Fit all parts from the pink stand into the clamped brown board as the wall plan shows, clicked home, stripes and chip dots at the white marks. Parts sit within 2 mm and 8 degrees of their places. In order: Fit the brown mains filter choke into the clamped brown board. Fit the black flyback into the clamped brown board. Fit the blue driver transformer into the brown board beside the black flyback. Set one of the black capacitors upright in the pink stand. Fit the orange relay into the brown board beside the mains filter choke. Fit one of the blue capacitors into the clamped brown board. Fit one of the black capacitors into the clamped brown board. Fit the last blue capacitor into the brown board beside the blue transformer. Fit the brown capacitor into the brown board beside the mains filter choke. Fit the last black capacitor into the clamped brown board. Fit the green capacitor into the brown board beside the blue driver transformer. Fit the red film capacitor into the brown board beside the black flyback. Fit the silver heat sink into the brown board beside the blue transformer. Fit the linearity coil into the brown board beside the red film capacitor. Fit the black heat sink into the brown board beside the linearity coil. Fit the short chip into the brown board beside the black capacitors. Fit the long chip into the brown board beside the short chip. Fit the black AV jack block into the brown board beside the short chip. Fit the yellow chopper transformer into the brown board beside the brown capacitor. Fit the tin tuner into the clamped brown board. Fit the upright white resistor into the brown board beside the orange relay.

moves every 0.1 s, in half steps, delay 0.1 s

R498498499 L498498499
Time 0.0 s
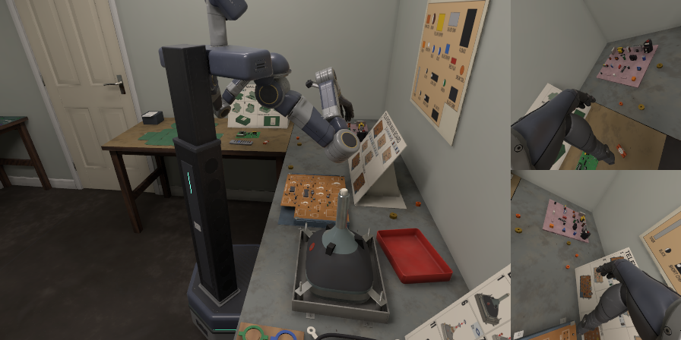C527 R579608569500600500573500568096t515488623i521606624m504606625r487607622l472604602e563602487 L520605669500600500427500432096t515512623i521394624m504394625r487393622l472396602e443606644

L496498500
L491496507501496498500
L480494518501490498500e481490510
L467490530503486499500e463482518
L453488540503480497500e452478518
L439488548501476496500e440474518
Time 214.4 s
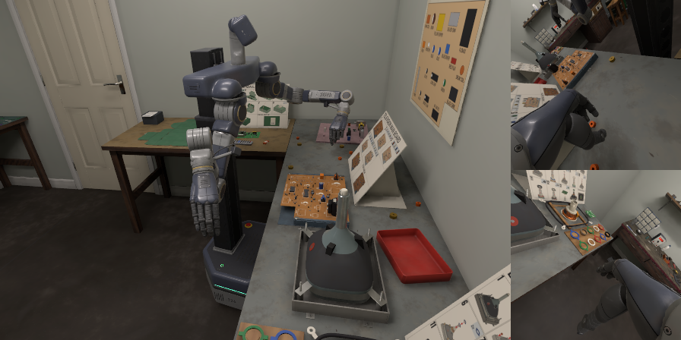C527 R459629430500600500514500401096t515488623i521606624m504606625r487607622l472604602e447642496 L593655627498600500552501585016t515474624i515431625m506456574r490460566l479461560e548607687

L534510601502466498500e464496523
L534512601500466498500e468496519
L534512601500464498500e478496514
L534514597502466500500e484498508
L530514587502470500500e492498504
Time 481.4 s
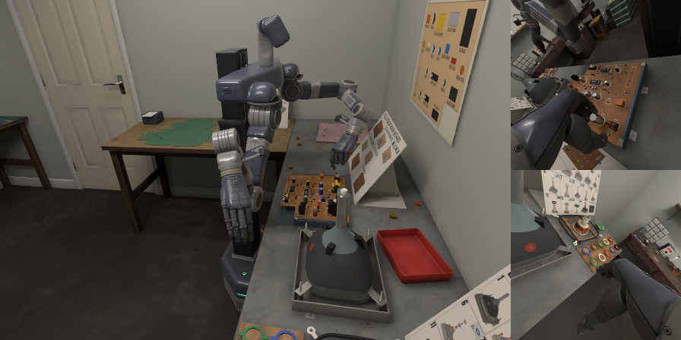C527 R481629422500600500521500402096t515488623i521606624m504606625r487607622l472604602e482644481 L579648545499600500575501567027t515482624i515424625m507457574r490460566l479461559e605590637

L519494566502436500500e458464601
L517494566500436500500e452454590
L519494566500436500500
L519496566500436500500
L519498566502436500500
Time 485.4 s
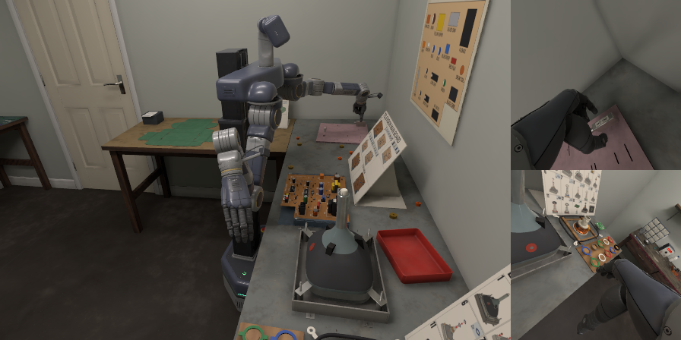C527 R482628422500600500521500402096t515488623i521606624m504606625r487607622l472604602e482644481 L658659723500600499473499404027t515482624i515424625m507457574r490460566l479461559e575595679

L500520500
L498514498
L498508500
L498504500
hold
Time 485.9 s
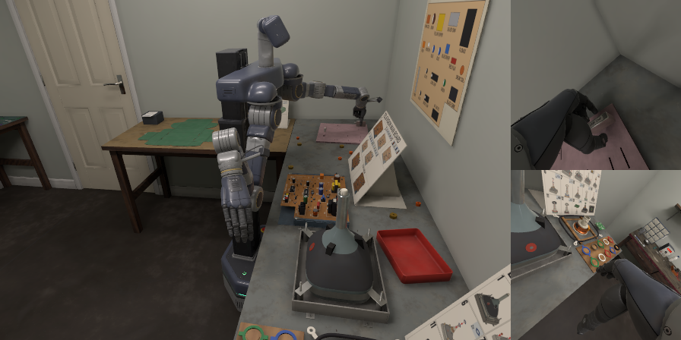C527 R482628422500600500521500402096t515488623i521606624m504606625r487607622l472604602e482644481 L659665723500600500473500404027t515482624i515424625m507457574r490460566l479461559e576598678

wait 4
L498498498
hold
hold
Lt500496500i500503500
Li500504500
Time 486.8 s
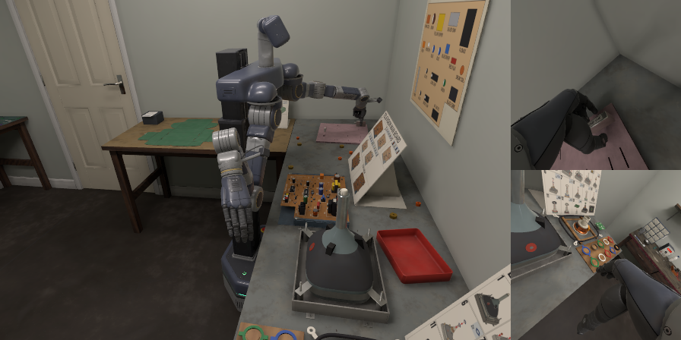C527 R482628422500600500521500402096t515488623i521606624m504606625r487607622l472604602e482644481 L659665723500600500473500404027t515482624i515424625m507457574r490460566l479461559e576598678

Lt500496500i500504500
Lt500497500i500504500
Lt500497500i500504500
Lt500497500i500504500
Lt500497500i500504500
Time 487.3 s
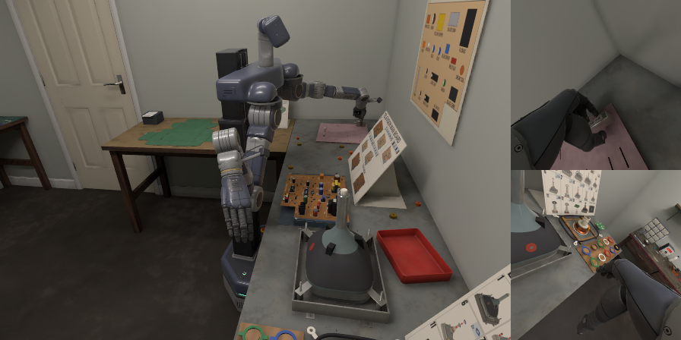C527 R482628422500600500521500402096t515488623i521606624m504606625r487607622l472604602e482644481 L659665723500600500473500404018t515477624i515431625m507457574r490460566l479461559e576598678

Lt500497500i500504500
Lt500497500i500504500
Lt500497500i500504500
Lt500497500i500504500
Lt500497500i500504500
